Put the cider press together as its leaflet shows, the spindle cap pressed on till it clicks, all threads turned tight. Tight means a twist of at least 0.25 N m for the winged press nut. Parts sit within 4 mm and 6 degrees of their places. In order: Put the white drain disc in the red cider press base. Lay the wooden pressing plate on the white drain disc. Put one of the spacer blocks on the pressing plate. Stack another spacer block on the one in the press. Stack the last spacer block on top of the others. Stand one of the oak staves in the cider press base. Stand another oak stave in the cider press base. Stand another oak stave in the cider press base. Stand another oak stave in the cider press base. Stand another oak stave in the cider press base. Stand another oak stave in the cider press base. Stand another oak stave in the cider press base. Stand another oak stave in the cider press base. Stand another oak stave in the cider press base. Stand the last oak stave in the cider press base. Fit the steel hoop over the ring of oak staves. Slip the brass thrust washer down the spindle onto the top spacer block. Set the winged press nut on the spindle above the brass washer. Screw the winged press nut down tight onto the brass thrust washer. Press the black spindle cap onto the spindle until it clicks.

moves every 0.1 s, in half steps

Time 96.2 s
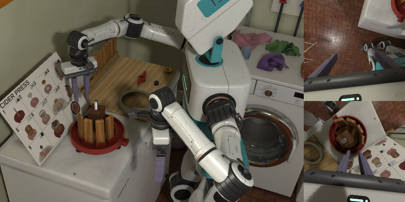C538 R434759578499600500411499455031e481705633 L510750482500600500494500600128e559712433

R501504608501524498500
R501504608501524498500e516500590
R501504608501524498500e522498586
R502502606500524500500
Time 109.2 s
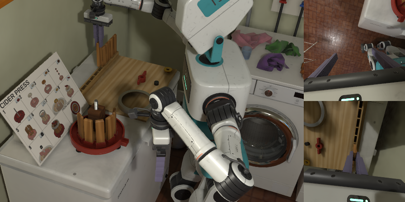C538 R439765692500600500406500534010e513714694 L510750482500600500494500600128e559712433

R498460439501496498500
R498480411501492498500
R496494393500490500500
R496498389498492499500e479492481
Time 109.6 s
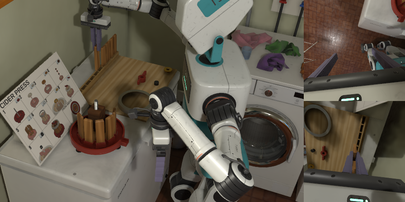C538 R438761672500600501404500528010e509712691 L510750482500600500494500600128e559712433

R498498390498492499500e473484475
R497498392498492499500
R497498392500490500500
R495498391499490502500
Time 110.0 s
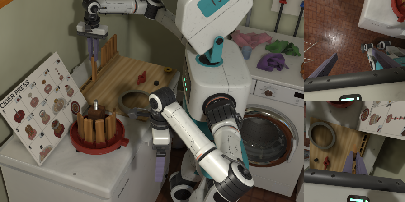C538 R437761649500600501402500522010e503709684 L510750482500600500494500600128e559712433

R496500389497492501500
R496500389498492499500
R497498392498490499500
R497498392500490500500
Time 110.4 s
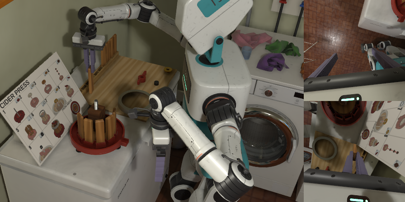C538 R437760625500600500401500515010e494708674 L510750482500600500494500600128e559712433

R495498391500492500500
R495498391499492502500
R495498391497492501500e470488428
R494500395498492499500
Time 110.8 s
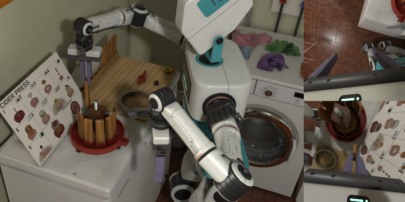C538 R436760601500600500400500509010e486706658 L510750482500600500494500600128e559712433

R492502398500492500500
R489504401499494502500
R487506407499496502500
R485508412499496502500
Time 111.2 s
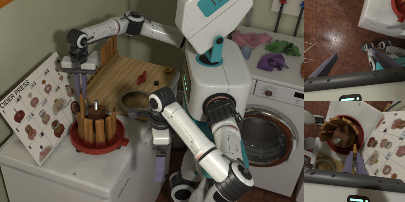C538 R433761580501600500400501505010e482705638 L510750482500600500494500600128e559712433

R486514432499496502500
R489520457
R495520481
R498510493
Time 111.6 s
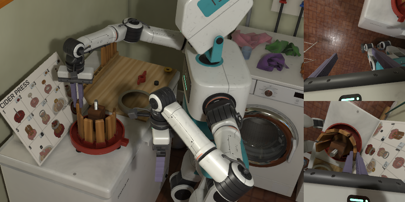C538 R432765571500600500400500504010e481707627 L510750482500600500494500600128e559712433

hold
hold
R499510502
R499520502500498500500
R499526502
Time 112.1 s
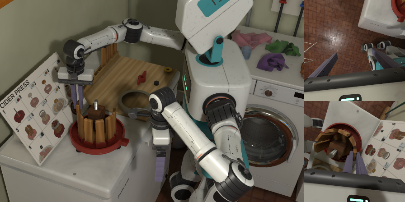C538 R431767572500600500400500503010e480708628 L510750482500600500494500600128e559712433

R500526500
R502528501
R502524501
R500514500
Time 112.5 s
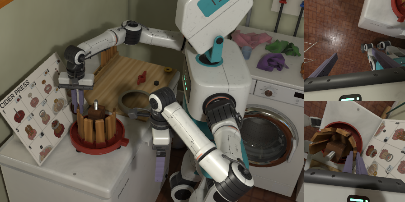C538 R432773572500600500400500503010e480711629 L510750482500600500494500600128e559712433

hold
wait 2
R500500500500500500521
hold
hold
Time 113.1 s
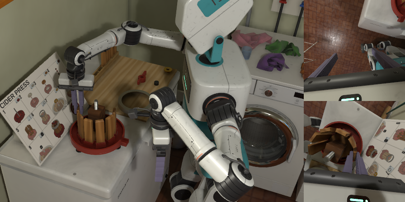C538 R431773572500600500400500503017e480711629 L510750482500600500494500600128e559712433

hold
hold
hold
R500490500
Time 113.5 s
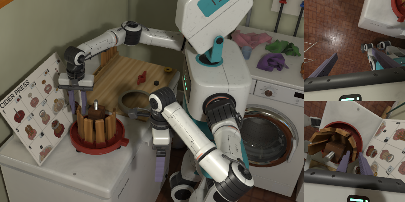C538 R431773572500600500400500503031e480711629 L510750482500600500494500600128e559712433

R500468500
R499448502
R500438504
R503446525500502500500
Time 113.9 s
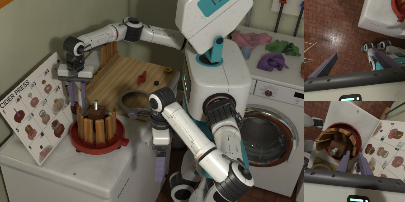C538 R432762573500600500400500503031e481707628 L510750482500600500494500600128e559712433

R506468556500504500500
R507488586500506500500
R508498602500508500500
R508502606501508498500
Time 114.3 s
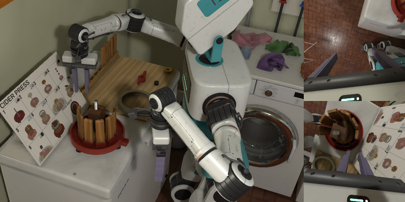C538 R433760592499600500400499508031e482705644 L510750482500600500494500600128e559712433

R511504605501508498500
R511504605501506498500
R510504607501506498500e533502580
R508504606501508498500
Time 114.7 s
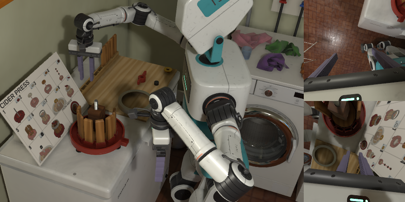C538 R435760615499600500401499513031e488706663 L510750482500600500494500600128e559712433

R508502606500508500500
R510502607500508500500
R510502607501508498500
R508502606501508498500
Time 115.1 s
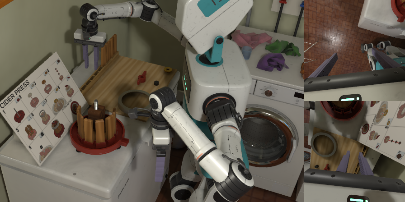C538 R437761638500600499402500519031e497708678 L510750482500600500494500600128e559712433

R508502606503508499500
R509504604502506501500
R508504606500506500500
R510504607500508500500
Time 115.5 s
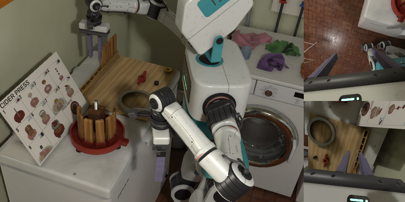C538 R439762661500600499403500524031e506711688 L510750482500600500494500600128e559712433

R510502607503508499500e536504529
R511502605503508499500e532500523
R509502604500508500500e529500520
R508504606500508500500
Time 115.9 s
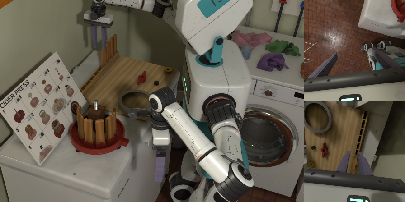C538 R441762684500600499405500530031e513712694 L510750482500600500494500600128e559712433

R508504606502506501500
R508516595503506499500
R505536575502506501500
R503554548502504501500
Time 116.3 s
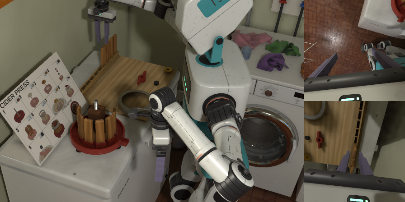C538 R442768703500600499406500534031e516714696 L510750482500600500494500600128e559712433

R502566522
R500562504
R499548497
R499530497
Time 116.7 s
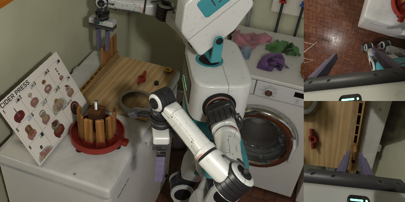C538 R443780704500600500406500534031e517718697 L510750482500600500494500600128e559712433

hold
R500502500
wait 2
R500498500500500500468
hold
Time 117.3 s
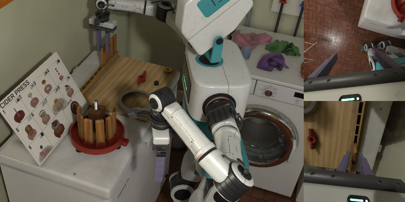C538 R443780704500600500406500534031e517718697 L510750482500600500494500600128e559712433

R500500500
hold
hold
hold
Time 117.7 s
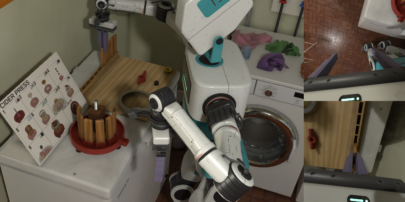C538 R443780704500600500406500534010e517718697 L510750482500600500494500600128e559712433

hold
hold
R500488500
R500468500
R498446499
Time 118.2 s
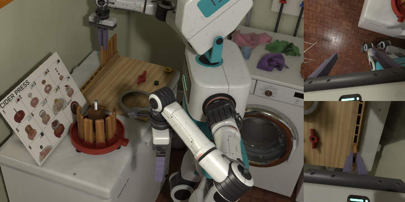C538 R443776704500600500406500534010e517718697 L510750482500600500494500600128e559712433

R500432500
R505432487500496500500
R510444463500492500500
R517462436501486498500
